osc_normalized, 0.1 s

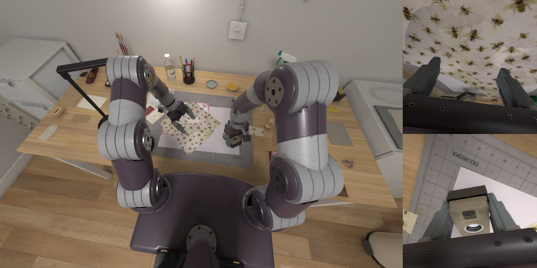R 347 -108 54, -15 -8 -99, -54 84 1, 56. L 425 133 42, -17 -53 -83, 95 -32 1, 94. Base. Camera 9 10 684, 49 6 -87, 13 -99 0

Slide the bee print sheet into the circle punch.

[0.015, -0.057, -0.008, 0.045, -0.031, 0.138, 0.02, 0.014, 0.000, 0.037, 0.027, -0.004, 0.140, -0.15, 0.000, 0.000, 0.000]
